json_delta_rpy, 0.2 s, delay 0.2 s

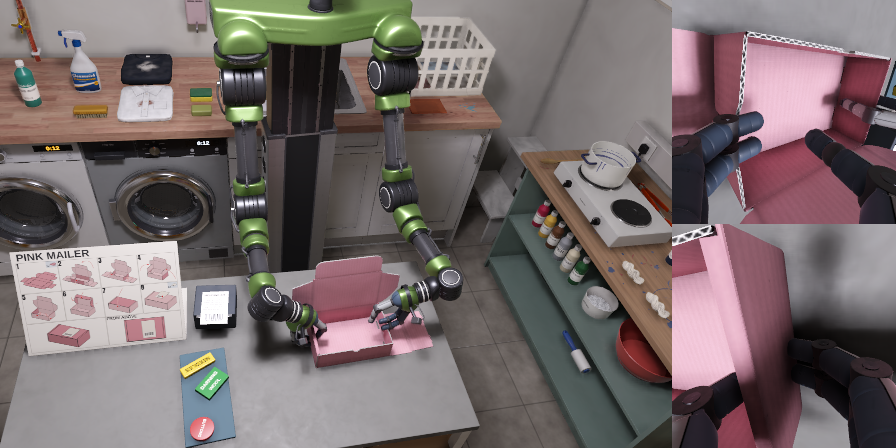R 565 -116 28, 5 30 -95, -9 -95 -30, 5, tips 0 -11 142, 12 10 144, -12 11 144. L 584 80 84, -3 -61 -79, -4 -79 61, 34, tips 0 26 145, 12 -25 147, -12 -25 147. Base. Camera 1364 -409 1354, -66 27 -70, 28 95 9

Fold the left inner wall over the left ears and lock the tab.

{"right": {"position": {"x": -0.1, "y": -0.3, "z": 0.3}, "rotation": {"roll": 0.2, "pitch": -0.1, "yaw": 0.1}, "grip": 0.00, "index": {"index_x": 0.0, "index_y": -1.2, "index_z": -0.9}}, "left": {"grip": 0.31}}
